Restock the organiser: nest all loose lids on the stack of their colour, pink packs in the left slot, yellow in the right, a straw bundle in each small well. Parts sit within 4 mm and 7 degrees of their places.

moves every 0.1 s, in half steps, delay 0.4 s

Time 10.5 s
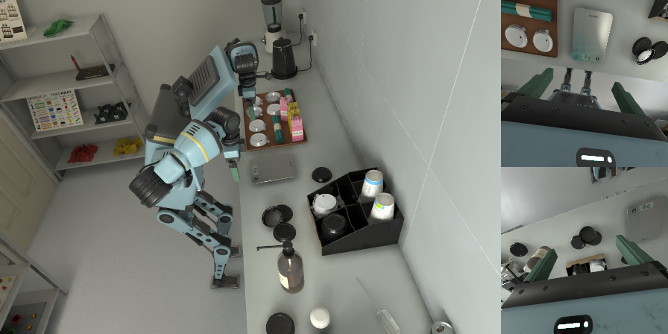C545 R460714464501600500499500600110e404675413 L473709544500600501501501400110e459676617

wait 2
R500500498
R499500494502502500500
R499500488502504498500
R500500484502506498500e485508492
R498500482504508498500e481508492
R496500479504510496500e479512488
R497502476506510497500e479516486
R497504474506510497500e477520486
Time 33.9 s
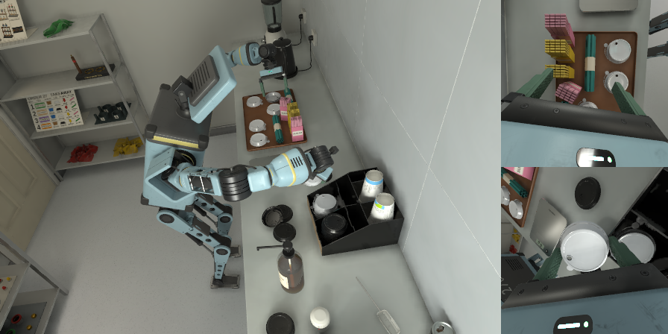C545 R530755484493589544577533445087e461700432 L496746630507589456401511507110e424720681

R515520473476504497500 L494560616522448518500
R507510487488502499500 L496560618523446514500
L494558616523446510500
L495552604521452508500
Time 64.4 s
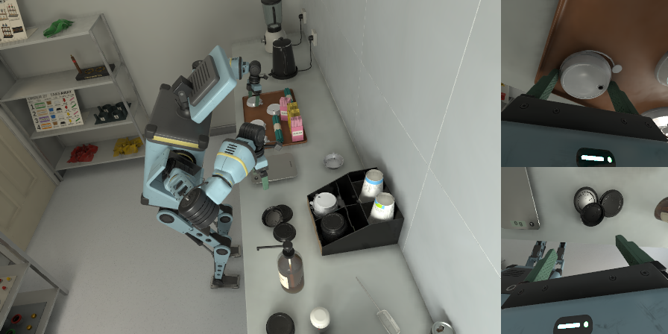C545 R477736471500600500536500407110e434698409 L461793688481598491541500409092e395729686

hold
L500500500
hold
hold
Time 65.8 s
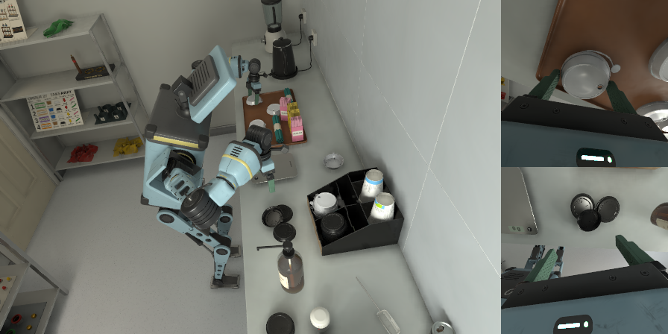C545 R485738467500600500536500407110e436699409 L461788686481598491541500409088e394729686

R598534448498496498500 L540434406
R600536448500496498500 L539434402e565476493
R598534448500496498500 L531436401
R598532450498494498500 L525436398
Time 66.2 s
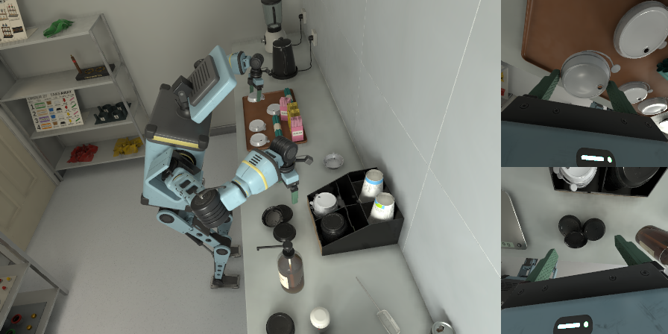C545 R505745456499600501538501408104e442702412 L467773671481598492541500409088e399727686

R587532455 L517442395
R574524464500498498500e529512529 L513440395e561456476
R555518474500498498500e539514546 L507438392498498500500e557448472
R536510482 L501438394
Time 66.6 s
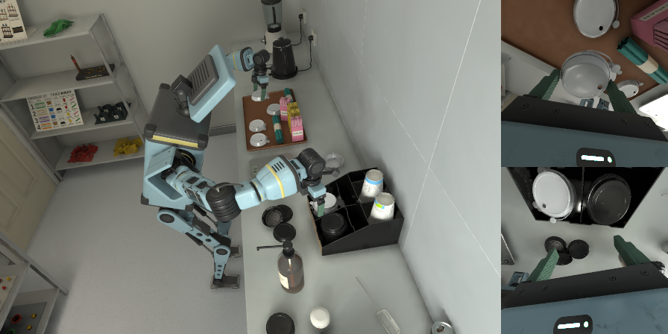C545 R526753445499600501541501409104e452705419 L474759650481598492541501409088e413723684

R519502494 L498446405
L494454421
L494466441
L496480463
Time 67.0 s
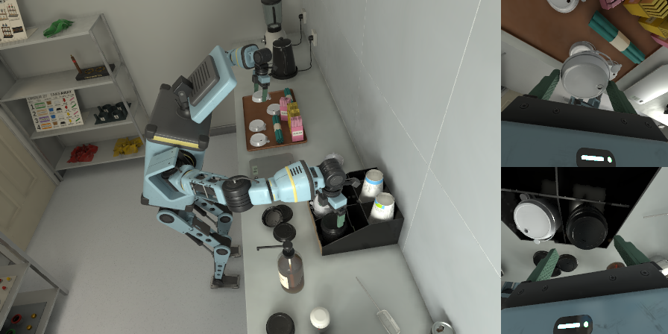C545 R540758437499600500543501410104e462709429 L476746627481598492542501409088e427715679

L498490484
hold
hold
hold
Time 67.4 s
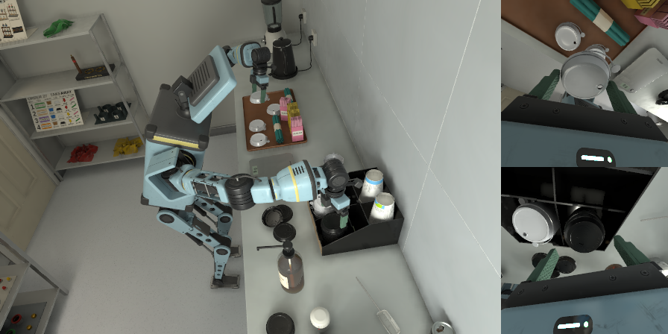C545 R541758437500600500543500410104e464709432 L475737611481598492542501409088e437708672

R500506500500500498500
R500514500500500496500
R500524500501500492500
R502530500503498490500
R502536500503500490500
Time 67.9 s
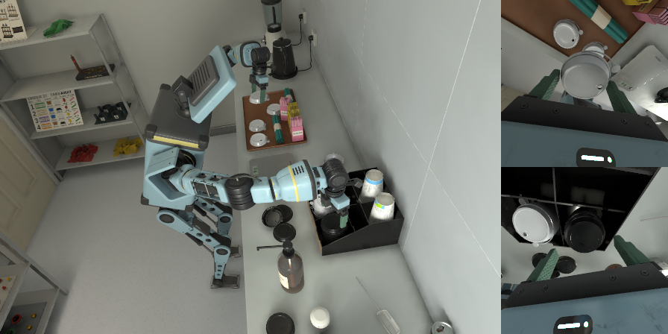C545 R541758437500600500543500410104e464709432 L475736610481598491542500409088e438707671

R502536500503500492500
R500530500
R500522502500500498500
R500516500
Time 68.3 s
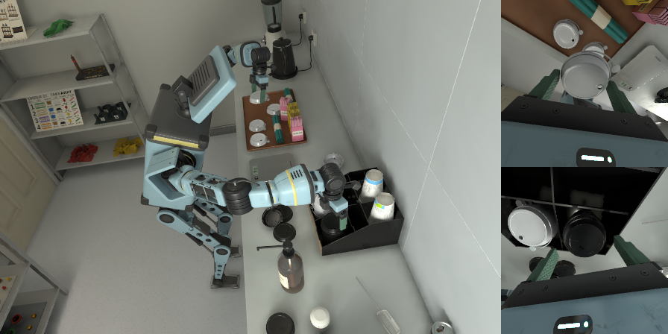C545 R541763437505600501544498410104e462711428 L475736610481598491542500409088e438707671

R500510500
hold
hold
R500500500500500500497
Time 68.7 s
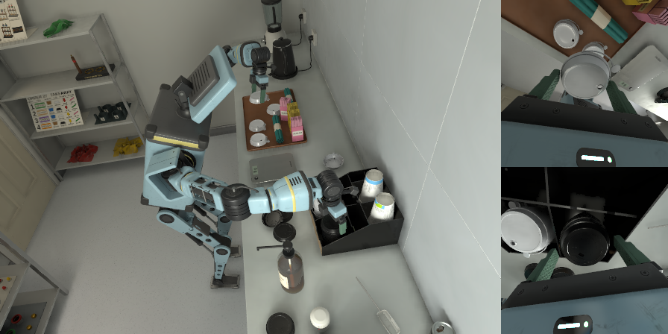C545 R541769437509600502543498410104e460714425 L475736610481598491542500409088e438707671

R500500500500500500496
hold
R500500500500500500497
hold
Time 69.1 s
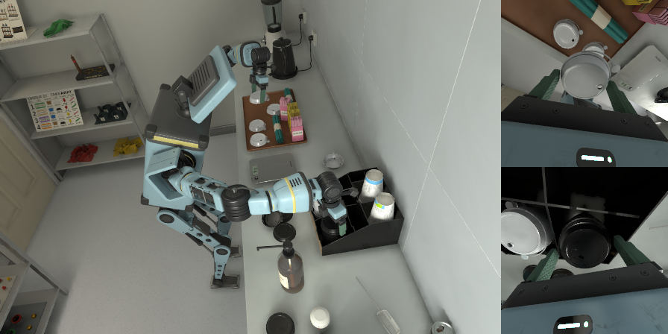C545 R542770437509600502543498410104e460715425 L475736610481598491542500409088e438707671

R500500500500500500497
hold
hold
hold
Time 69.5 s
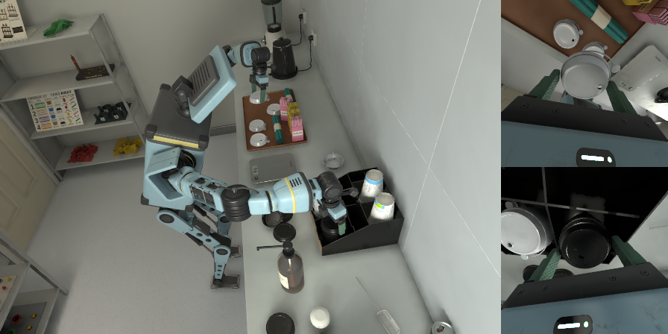C545 R542770437509600502543498410097e460715425 L475736610481598491542500409088e438707671

hold
R498496500500500502500
R498490500499500506500
R502488500497500510500
R504490500497500510500
R506496503499500508500
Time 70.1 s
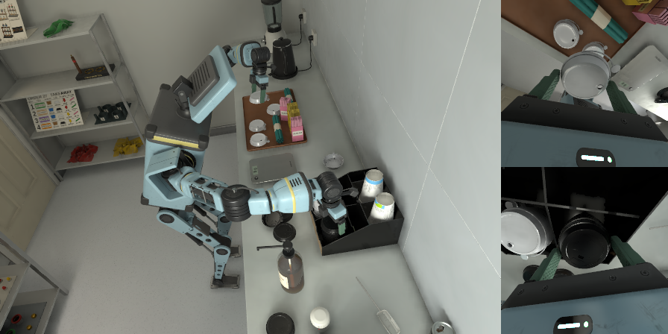C545 R541770437509600502543498410095e460715425 L475736610481598491542500409088e438707671

R506500503499500506500
R502506502
R502512500
R500510498
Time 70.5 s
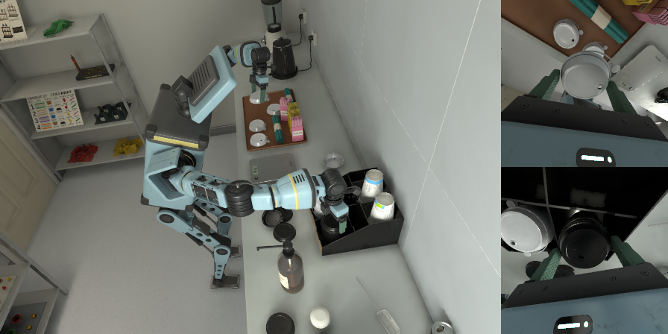C545 R542768437503600500543499410095e463714429 L475736610481598491542500409088e438707671

R500506500500500502507
hold
hold
hold
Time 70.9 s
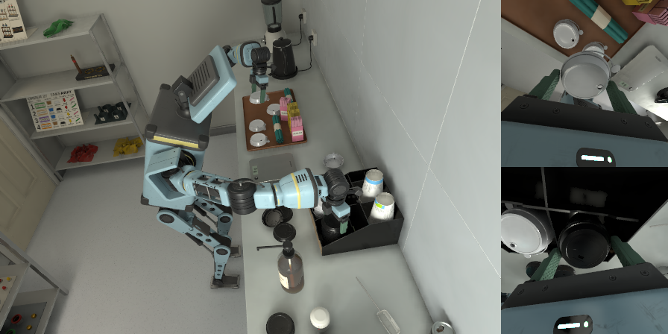C545 R542770437500600500543500410095e465715431 L475736610481598491542500409088e438707671

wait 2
R500492500
R498482500
R489466507
R474454513500502498500
R453442523
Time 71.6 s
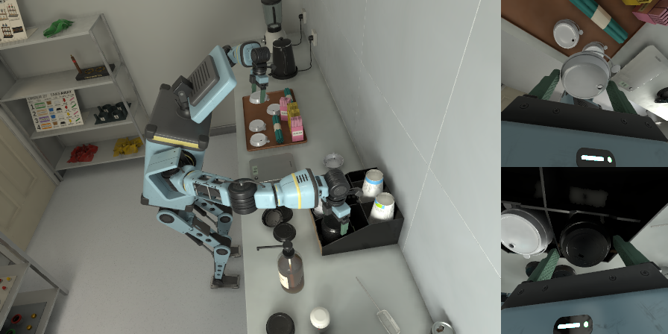C545 R542770437500600500543500410102e466715432 L475736610481598491542500409088e438707671

R432438533500502500503
R415436541500504502500
R404434548e441464453
R400436550500504500500e442464460
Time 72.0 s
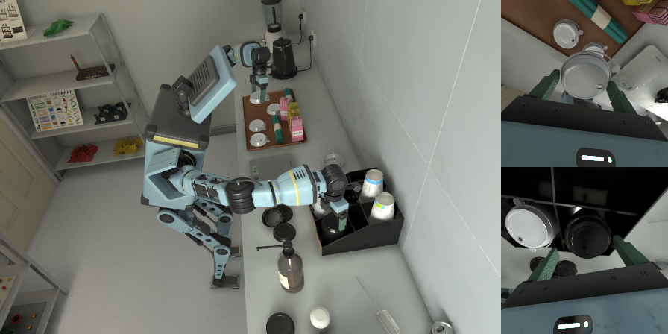C545 R540763439500600500543500410102e463712429 L475736610481598491542500409088e438707671

R398436550500504502505
R398436552500504502500
R400434552502504502500
R400436550502504502500
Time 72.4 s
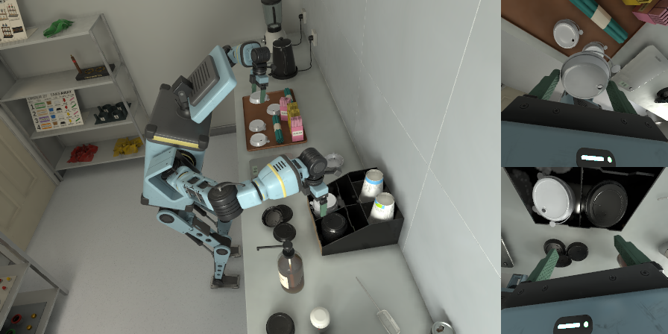C545 R523750447501600500541499409105e451704419 L475736610481598491542500409088e438707671

R402438548500504502500
R411444545500504502500e474472497
R423452540e478470502
R445464528500502502500
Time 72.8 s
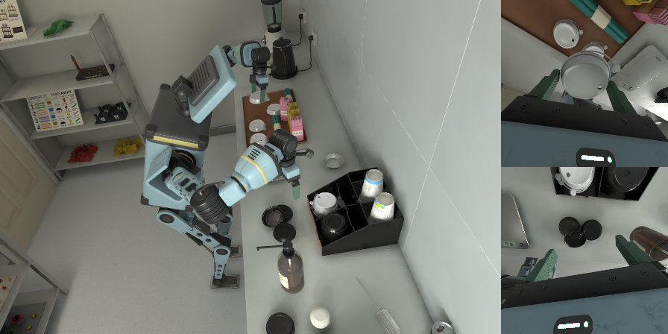C545 R501736459501600500538499408110e441699413 L475736610481598491542500409088e438707671

R466478517
R485490508
hold
R500500500
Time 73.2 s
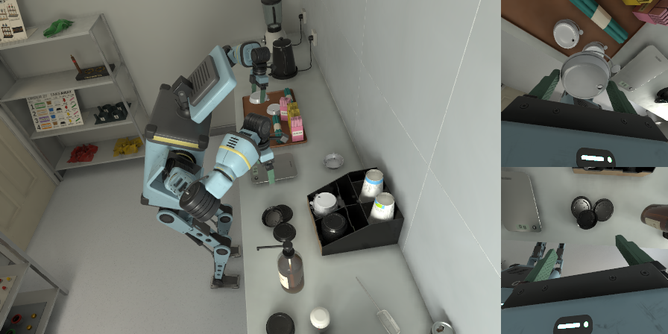C545 R482724468501600500536499407110e435693411 L475736610481598491542500409088e438707671

hold
R500500500
B500498500
B501495501
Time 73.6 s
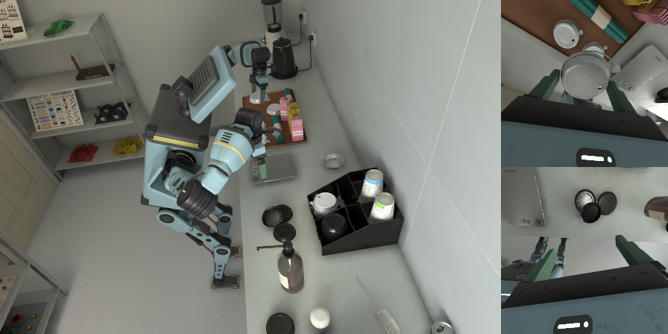C545 R477721471501600499535499406110e434691412 L475736610481598491542500409088e438707671

B501491501
B502487501
B502483502
B502480502
B503477503
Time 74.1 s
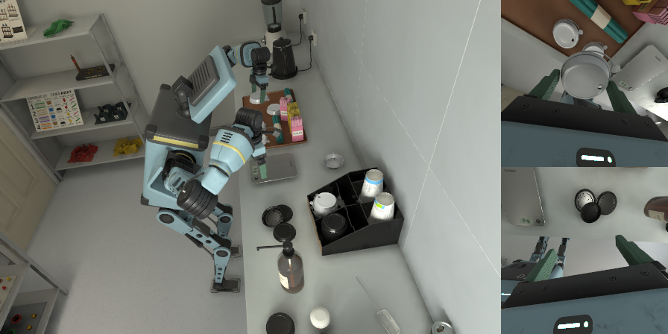C545 R477721470501600499535499406110e435691411 L475736609481598491542500409088e438707670

L500500498 B503475503
B504472503
B504469503
B504467504
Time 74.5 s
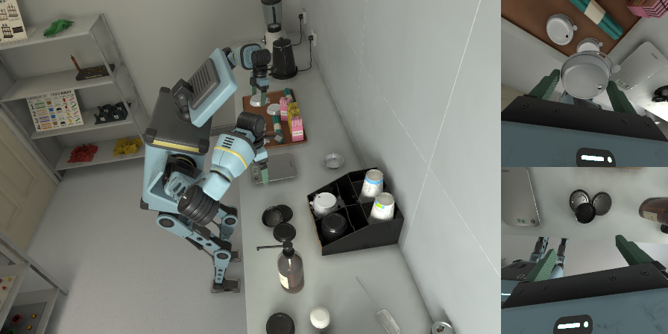C545 R479721463501600499536499407110e436691404 L476736603481598491543500409088e438707664

B504465504
B505464504
B505463504
B505462505
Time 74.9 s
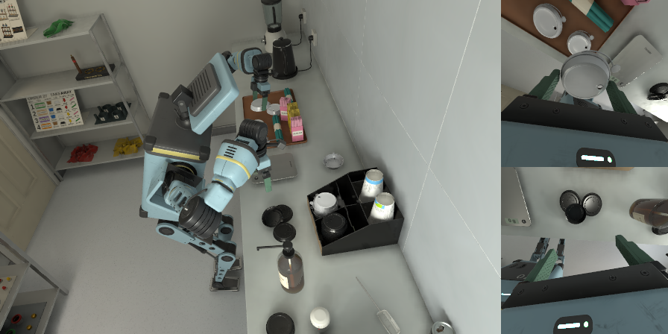C545 R481721452501600499537499407110e439691393 L477736592481598491543500410088e439707652

B505462505
B505461504
B505462504
B505463504
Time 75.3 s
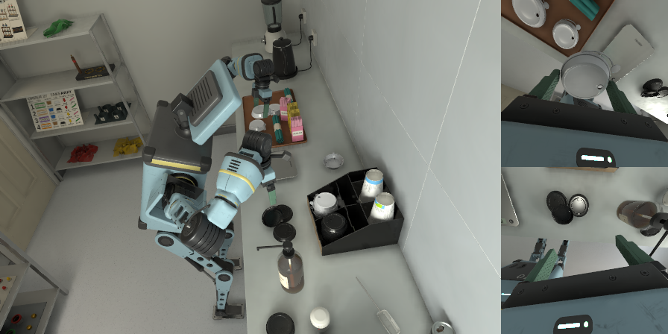C545 R484721438501600499538499407110e443691378 L478736577481598491544500410088e440707637

B504464504
B504465504
B504467504
B504469503
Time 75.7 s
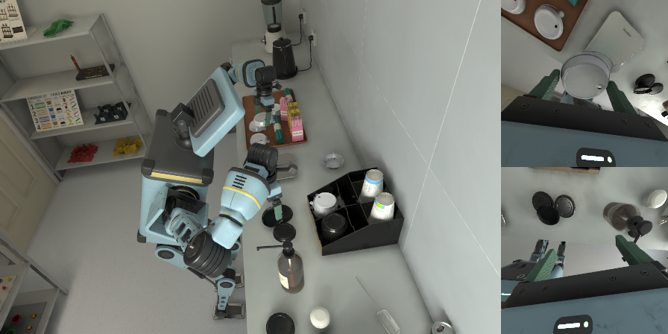C545 R488721422501600500539499408110e448691362 L480736561481598491546500411088e441707621

B504472503
B504475503
B503477503
B502480502
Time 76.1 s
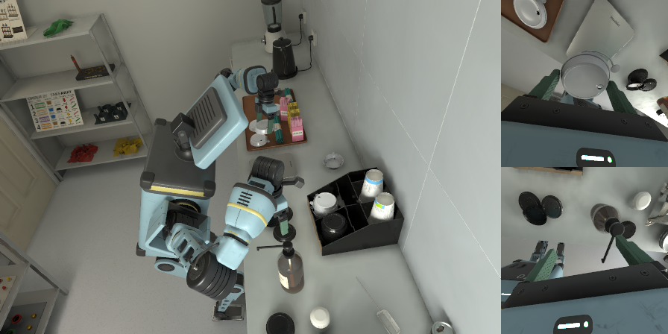C545 R492721408501600500540499408110e452691347 L482736547481598490547500412088e442707607

B502484502
B502488501
B501491501
B500495501
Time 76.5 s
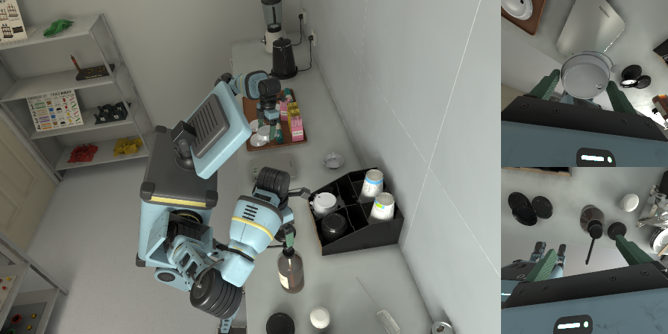C545 R495721398501600500541499409110e456692337 L484736537481598490548500412088e443707596

hold
hold
hold
hold
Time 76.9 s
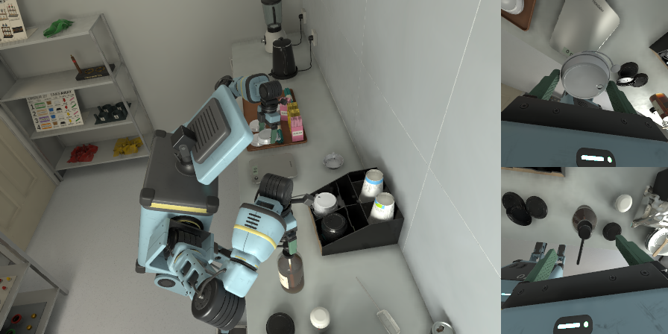C545 R496721392501600500541499409110e457692331 L485736531482598490548500412088e444707590

hold
hold
hold
L507502495500506498500
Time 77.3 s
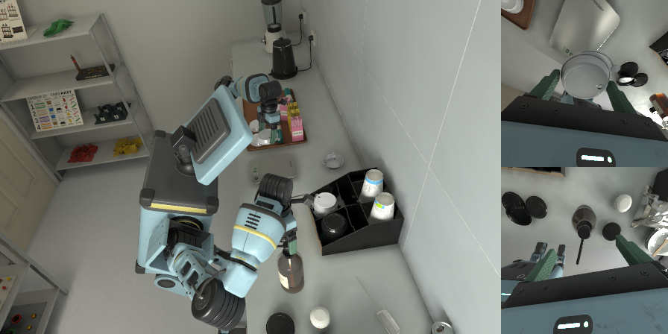C545 R496721392501600500542499409110e457692331 L484736531482598490548500412088e443707590

L515506488498516496500
L528510479498528496500
L539514470499538494500
L548518461497550490500
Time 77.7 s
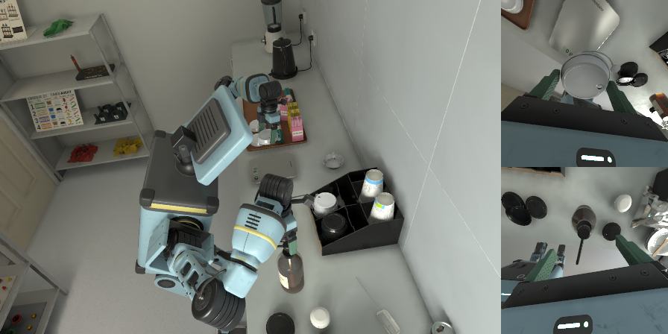C545 R496721392501600500542499409110e457692331 L484736531482598490548500412088e443707590

L553518455497558488500
L553520453497560490500
L553522451499560490500e549498457
L549520451499558490500
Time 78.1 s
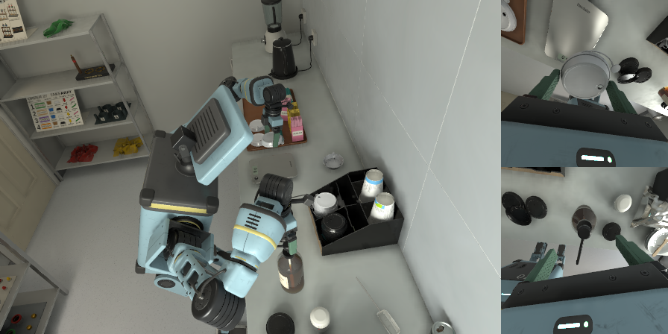C545 R496721392501600500542499409110e457691331 L490738527483598493530498405088e450707586

L543518450499560490500
L537522452501560492500
L533520453501560492500
L527520453503560492500
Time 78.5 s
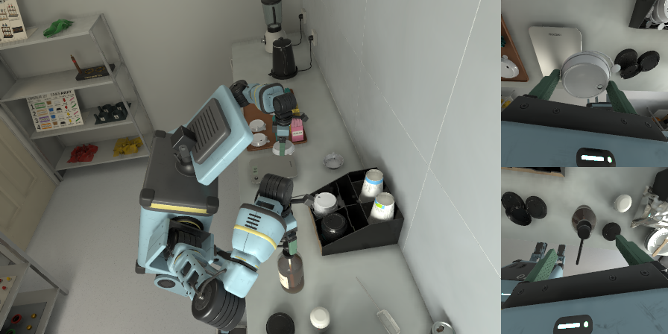C545 R496721392501600499542499409110e457691331 L502743516488599497485495401088e461707577

L525520454503562494500e531502457
L527520455505562494500
L531520455505560494500
L537520454504560496500
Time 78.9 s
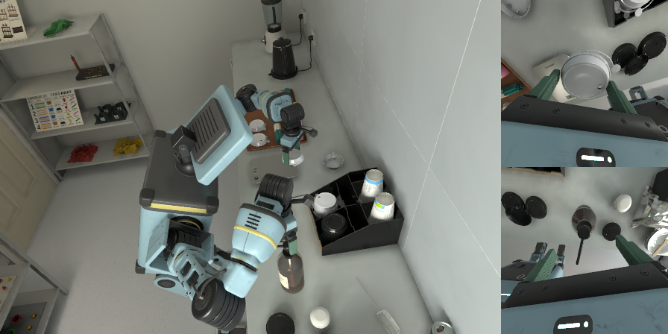C545 R496721392501600499542499409110e457691331 L510747506494600501444497418088e470709568

L541520452506560497500
L541520452506560497500
L541520452508560497500e522502444
L543520454508560497500e520500442
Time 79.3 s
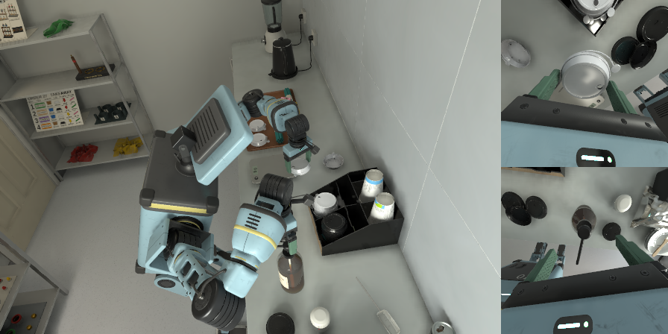C545 R496721392501600499542499409110e457691331 L516751495499600505412502452088e477710558

L543518452508560499500e518502440
L543520454510560499500
L543520454512560499500
L537516458510554499500
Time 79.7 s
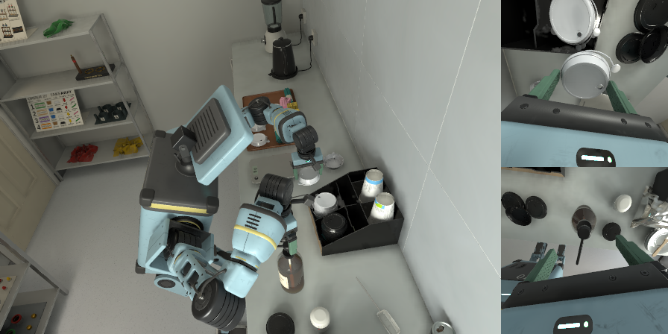C545 R496721392501600499542499409110e457691331 L525756485504599510400504495088e483712545

L532514465508546501500
L523510476506532501500
L514508483504520500500
L507504493502510498500
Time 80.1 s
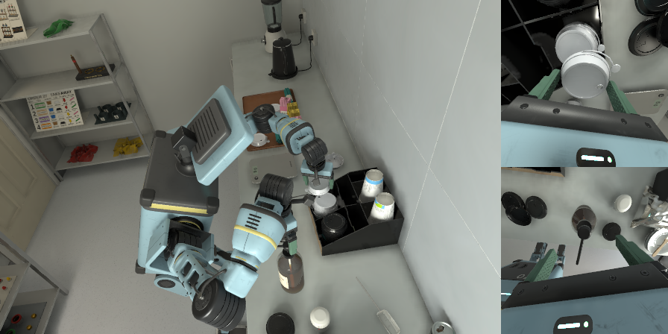C545 R496721392501600499542499409110e458692331 L534760475509599514408503540088e486713531

hold
hold
L500506500
L498516500
